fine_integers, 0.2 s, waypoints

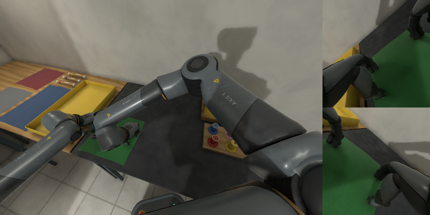R 445 75 1, 1 -1 -100, 87 -49 1, 59, tips 17 9 124, 27 85 124, 6 85 125, -13 40 67. L 534 240 2, 0 0 -100, -88 48 0, 59, tips 17 -9 124, 27 -85 125, 6 -85 124, -13 -40 67. Base. Head -12 48. Camera 127 -16 553, 65 -14 -74, -21 -98 0
44523,7507,62,27018,15817,79,5928,1679,918,12367,2704,8488,12439,560,8503,12454,-1308,3995,6660,53372,24023,167,-15979,27041,-53,5939,1675,-900,12379,2701,-8478,12477,560,-8499,12440,-1312,-4045,6703,0,0,0,-2079,8391

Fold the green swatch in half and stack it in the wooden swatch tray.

44568,7439,-218,26985,15963,1,5937,1701,872,12372,2683,8511,12438,560,8523,12457,-1310,3995,6670,53377,24008,-462,-15851,27102,-73,5923,1683,-880,12378,2680,-8499,12477,560,-8518,12443,-1322,-4044,6714,0,0,5,-2067,8388
